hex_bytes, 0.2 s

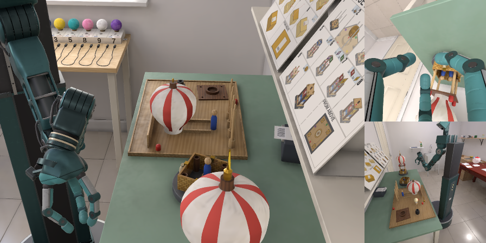R -207 634 596, 30 84 -45, 79 5 61, 36, tips 0 -26 152, 23 13 152, -23 13 152. Base. Camera 838, 0 54 84, 100 -1 0

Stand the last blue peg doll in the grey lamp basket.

7F980D808800800800C218008008008008008008008008007F38007D2
